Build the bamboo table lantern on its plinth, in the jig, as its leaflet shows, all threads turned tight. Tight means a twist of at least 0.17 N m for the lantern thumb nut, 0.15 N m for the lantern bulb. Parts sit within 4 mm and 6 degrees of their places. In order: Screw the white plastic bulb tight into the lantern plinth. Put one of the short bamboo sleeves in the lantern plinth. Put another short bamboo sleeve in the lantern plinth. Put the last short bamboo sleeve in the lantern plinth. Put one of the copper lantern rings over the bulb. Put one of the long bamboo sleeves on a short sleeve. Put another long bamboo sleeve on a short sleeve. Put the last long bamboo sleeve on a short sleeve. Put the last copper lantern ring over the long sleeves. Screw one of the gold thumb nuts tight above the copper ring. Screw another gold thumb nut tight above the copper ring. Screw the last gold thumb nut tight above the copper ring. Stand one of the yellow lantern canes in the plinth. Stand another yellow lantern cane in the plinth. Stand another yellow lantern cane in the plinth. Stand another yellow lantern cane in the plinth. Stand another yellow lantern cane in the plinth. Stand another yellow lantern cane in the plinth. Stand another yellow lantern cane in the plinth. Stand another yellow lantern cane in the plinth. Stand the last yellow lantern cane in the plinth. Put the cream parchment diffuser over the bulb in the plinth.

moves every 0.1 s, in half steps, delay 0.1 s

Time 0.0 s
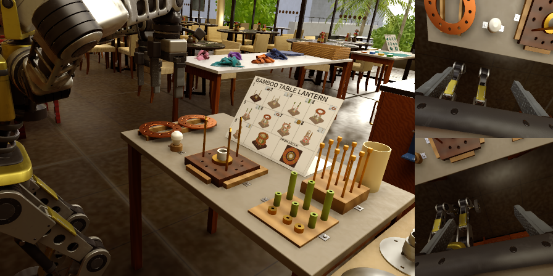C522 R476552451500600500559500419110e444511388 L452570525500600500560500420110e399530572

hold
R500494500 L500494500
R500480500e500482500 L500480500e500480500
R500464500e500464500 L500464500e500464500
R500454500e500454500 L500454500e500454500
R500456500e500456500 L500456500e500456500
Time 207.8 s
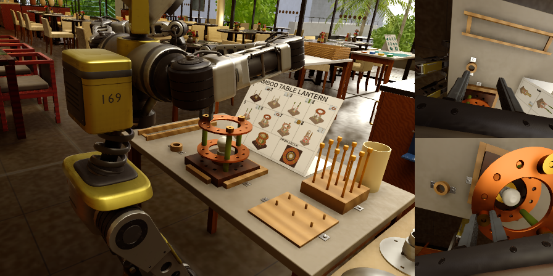C522 R504590512500600500582500443023e551524459 L473576560501600500578499562051e402529570

R500502500500616500500e494480501
R500502500500616500500
R500502500500614500500
R500502500500614500500
R500502500500616500500
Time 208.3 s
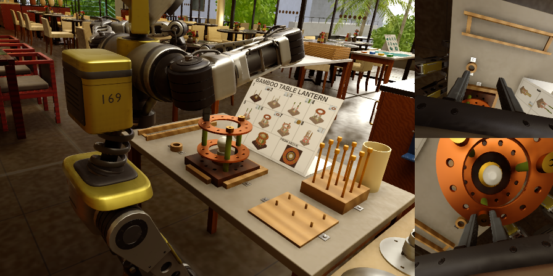C522 R504590513500600500490500401023e550520459 L473576560501600500578499562051e402529570

R500502500500616500500
R500502500500616500500e492480501
R500502500500616500500
R500502500500616500500
R500502500500616500500
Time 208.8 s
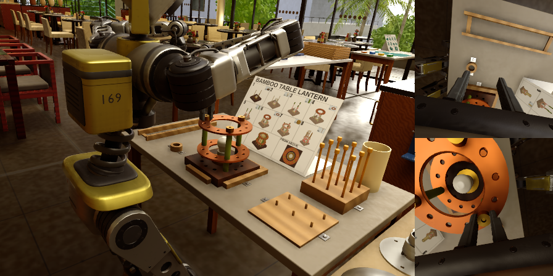C522 R504590513500600500408500461023e548515459 L473576560501600500578499562051e402529570

R500502500500616500500
R500502500500616500500e488474501
R500502500500616500500
R500502500500616500500
R500502500500616500500
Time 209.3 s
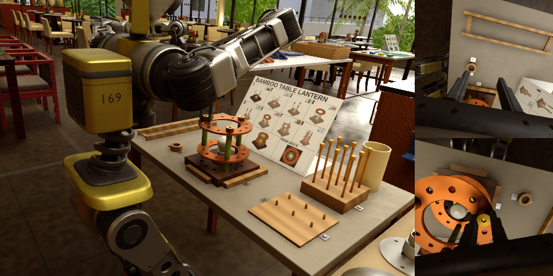C522 R504590513500600500422500563023e545509459 L473576560501600500578499562051e402529570

R500502500500614500500
R500502500500614500500
R500502500500616500500e476468501
R500502500500616500500
R500502500500616500500
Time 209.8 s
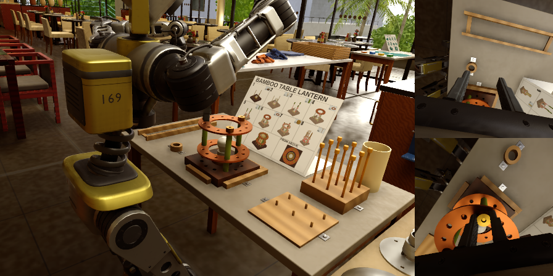C522 R504590513500600500517500599023e539501460 L473576560501600500578499562051e402529570

R500502500500608500510
R500502500500568500500
R500502500500526500500
hold
R500500500
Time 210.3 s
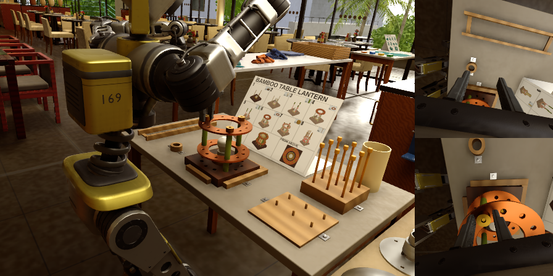C522 R504591512500600500564500577033e535497460 L473576560501600500578499562051e402529570

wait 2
R500500500500452500500
R500500500500406500500
R500500500500390500500
R500500500500388500500
R500500502500388500500
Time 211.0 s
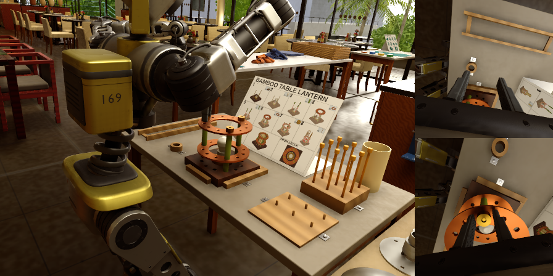C522 R504591512500600500516500599033e539502460 L473576560501600500578499562051e402529570

R500500502500388500500
R500500500500388500500
R500500500500388500500
R500500500500388500500
R500502500500388500500
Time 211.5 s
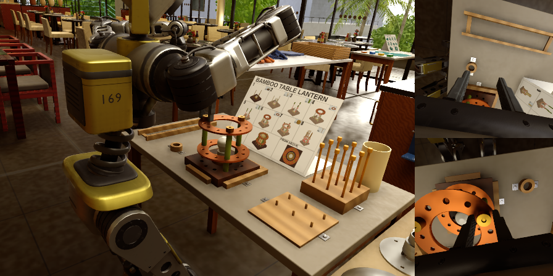C522 R504591513500600499417500555033e545511459 L473576560501600500578499562051e402529569

R500500500500388500500e510518499
R500500500500388500500
R500500500500388502500
R500500500500388502500
R500500500502388500500
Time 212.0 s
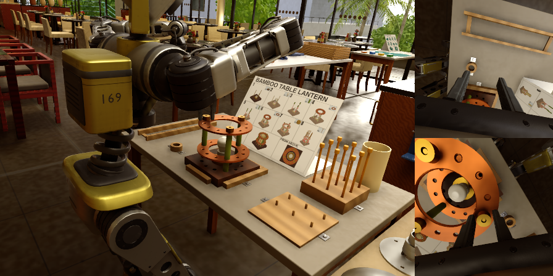C522 R504590512500600499410499456033e548517459 L473576560501600500578499562051e402529569

R500500500500388500500e506514499
R500500500500388500500
R500502500500388500500
R500502500500388500500
R500500500500394500484
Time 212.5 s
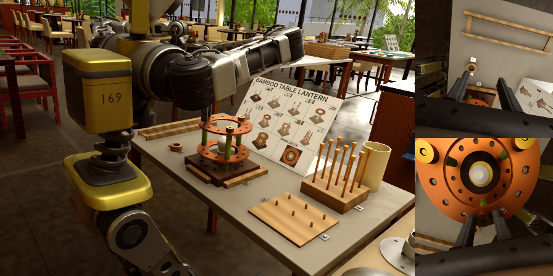C522 R504591513500600500492500400033e550521459 L473576560501600500578499562051e402529569

R500500500500434500500
R500500500500476500500
R500500500
hold
hold
R500500500500546500500e496490502
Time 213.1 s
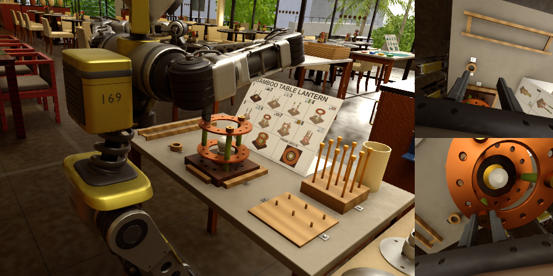C522 R504591513500600500532500405023e550522459 L473576560501600500578499562051e402529569

R500500500500592500500
R500500500500612500500
R500500500500612500500
R500500500500612500500e492478501
R500500500500612500500
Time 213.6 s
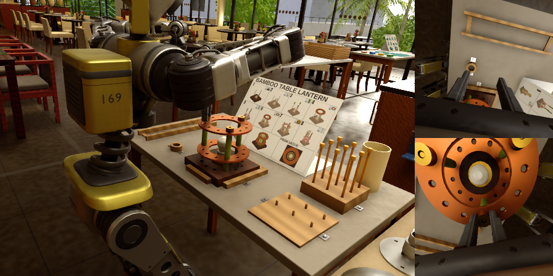C522 R504591512500600500450500413023e549518459 L473576560501600500578499562051e402529570

R500500500500612500500
R500500500500614500500
R500500500500614500500
R500500500500612500500
R500500502500612500500e486474503
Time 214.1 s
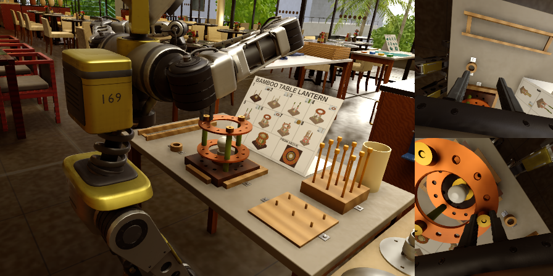C522 R504591512500600500400500499023e547513459 L473576560501600500578499562051e402529570

R500500502500614500500
R500500500500614500500
R502500500500614500500
R502500500500614500500
R502500500498614500500
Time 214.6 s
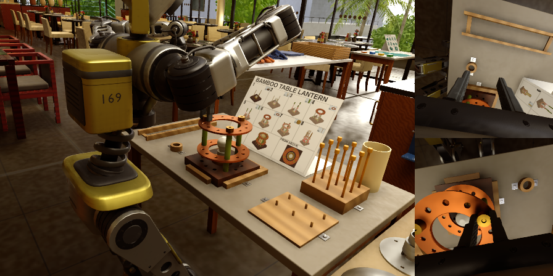C522 R504591512500600500448500586024e543507459 L473576560501600500578499562051e402529570

R500500500498614500500
R500500500500616500500e474466503
R500500500500614500500
R500500500498606500500
R500500500500568500500
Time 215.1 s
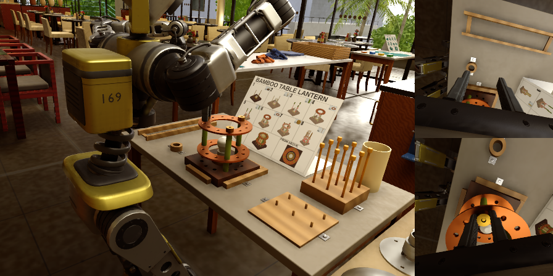C522 R504591512500600500538500592024e538500460 L473576560501600500578499562051e402529570

R500500500500528500500
hold
R500500500500502500492
hold
R500500500500500500510
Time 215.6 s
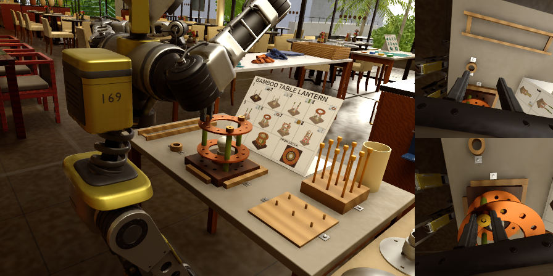C522 R504591512500600500564500577024e536498460 L473576560501600500578499562051e402529570

R500500500500500500509
hold
hold
R500498500
R502480498
R506456497
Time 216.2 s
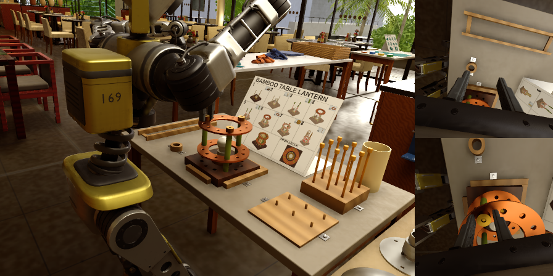C522 R504589512500600500564500577033e536497459 L473576560501600500578499562051e402529570

R530448487
R555452476
R578464466
R591472461
R595480458
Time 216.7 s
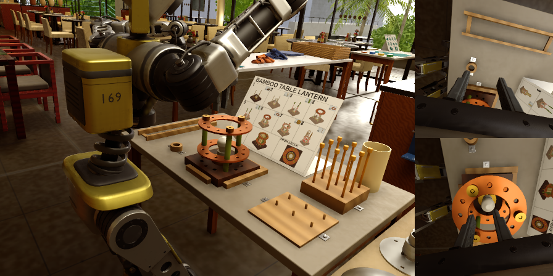C522 R520578506500600500564500577033e545493445 L473576560501600500578499562051e402529569

R595484456
R595488458
R597490458498502500500
R597492458
R597496458
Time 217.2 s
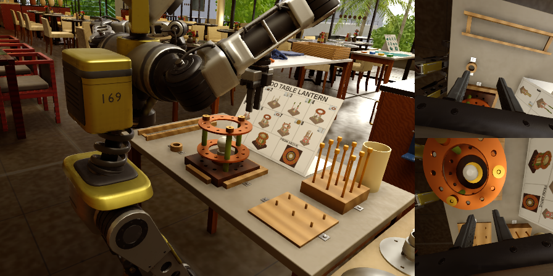C522 R543574495499600500565501576033e553494430 L473576560501600500578499562051e402529569

R597498458500500498500
R597500458
R597502458e525538450
R597504458500502500500
R597508458
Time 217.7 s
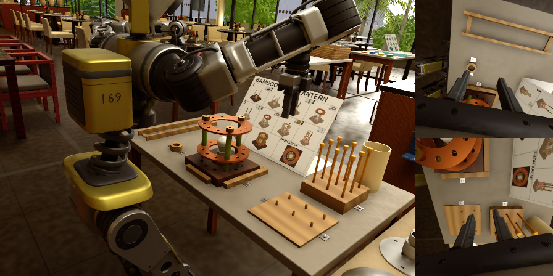C522 R572575483499600500565500576033e561503413 L473576560501600500578499562051e402529569

R595512458e517540470
R586522463e517542476
R574530468e513534487
R544536481
R517538492
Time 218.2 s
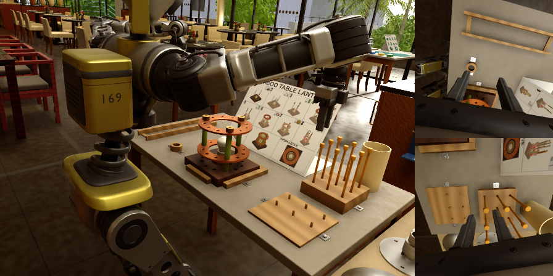C522 R592581474499600500566501576033e565512408 L473576560501600500578499562051e402529569

R504526498
hold
hold
hold
R500522502
R500544502
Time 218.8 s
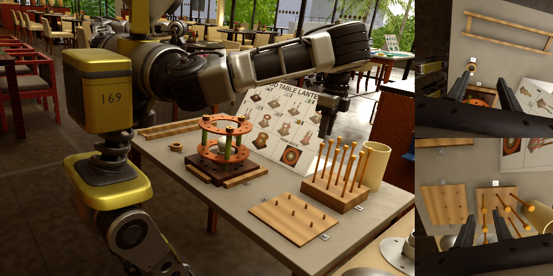C522 R593584473500600500566500576033e566514409 L473576560501600500578499562051e402529570

R498546500
R500532500500500498500
R500516500
hold
hold
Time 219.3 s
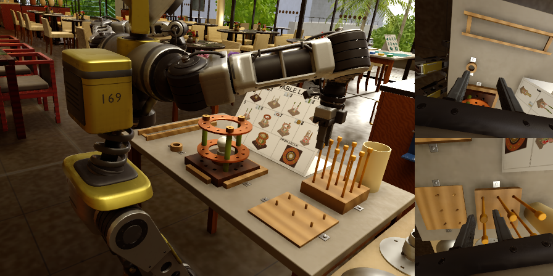C522 R593593474500600500566500576033e566517410 L473576560501600500578499562051e402529569

R500500500500500500467
hold
hold
hold
R500496500
R500474500
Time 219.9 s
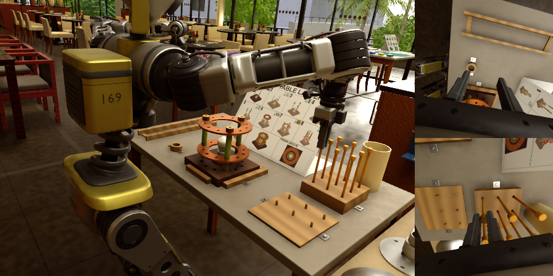C522 R593593474500600500566500576013e566517410 L473576560501600500578499562051e402529569

R500450502
R498434504
R493428507
R476422518
R454418531
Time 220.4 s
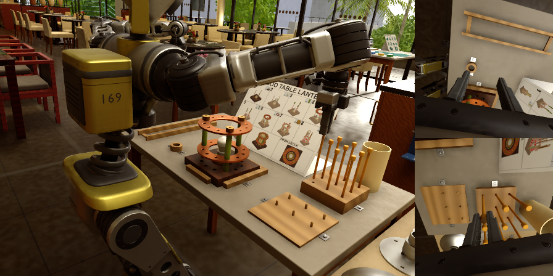C522 R591578475500600500566500575013e564511409 L473576560501600500578499562051e402529570

R438422540e482454522
R431426545500500500500
R427432545
R425434546
R423438548500500500500
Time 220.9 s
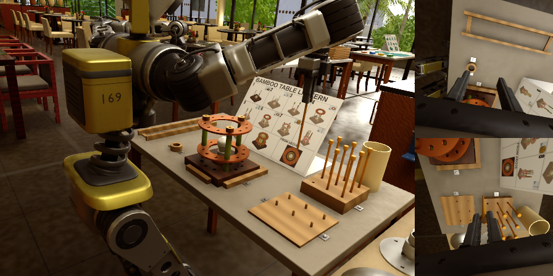C522 R574558486501600500566499575013e559499416 L473576560501600500578499562051e402529570

R422440550
R420442552502500498500
R420446552
R418450554
R418458554e456470554
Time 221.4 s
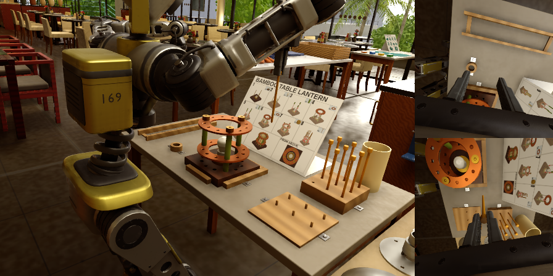C522 R553542499502600501566498575013e551490429 L473576560501600500578499562051e402529570

R427474547
R440492536
R466514521
R487528509
R500524502
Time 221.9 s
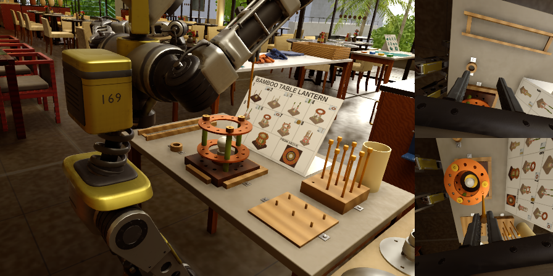C522 R538539509502600501566498575013e544487437 L473576560501600500578499562051e402529570

hold
R500500500
hold
R500504500
R502524496
R505544494
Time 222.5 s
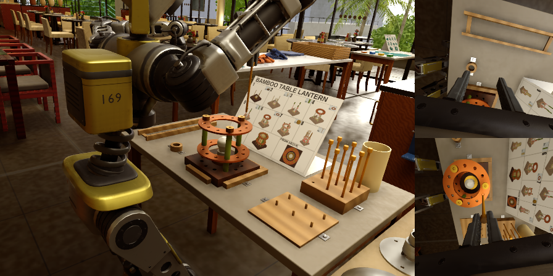C522 R537542509502600501566498575013e546489437 L473576560501600500578499562051e402529570

R504546496
R502538498
R502534498
R500538500
R500552500
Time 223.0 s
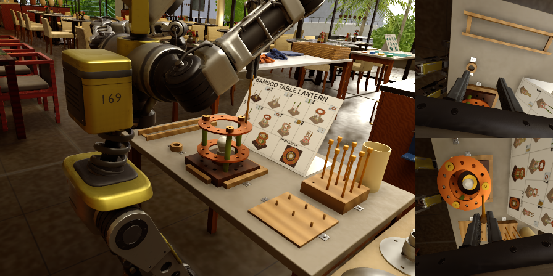C522 R538554508502600501566498575013e549492437 L473576560501600500578499562051e402529569

R500566500
R500572500
R500574500
R500574500
R500574500
